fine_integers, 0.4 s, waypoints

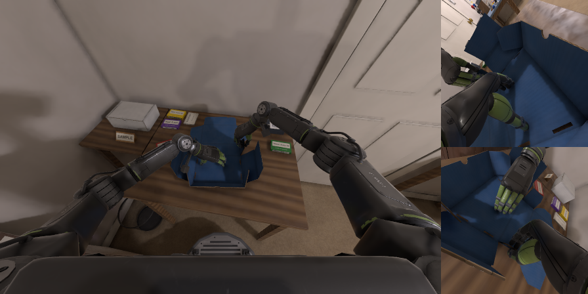R 566 -118 824, -1 -16 -99, 3 99 -16, 6, tips 15 36 124, 21 58 125, 4 56 126, -12 55 122, -27 56 110. L 482 42 775, 18 -2 -98, 3 100 -1, 93, tips 14 7 125, 20 -102 125, 4 -100 125, -12 -102 122, -28 -101 104. Base. Head 0 52. Camera 95 0 1412, 61 0 -79, 0 -100 0
56601,-11802,82441,-516,-31266,2497,605,1499,3598,12439,2072,5792,12520,384,5614,12557,-1209,5530,12200,-2747,5641,10953,48220,4194,77510,498,29568,-231,9319,1424,708,12451,2039,-10224,12483,396,-9998,12513,-1223,-10210,12199,-2788,-10116,10405,0,0,0,-14,9092

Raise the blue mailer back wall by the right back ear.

56684,-11807,82366,-515,-31253,2496,0,1499,3668,12353,2072,5054,12529,381,5399,12575,-1221,5277,12136,-2792,5245,10949,48048,4533,76046,512,29644,124,9218,1533,583,12497,2120,-10079,12604,387,-10087,12533,-1228,-10192,12203,-2785,-10109,10417,2,5,0,-10,9090
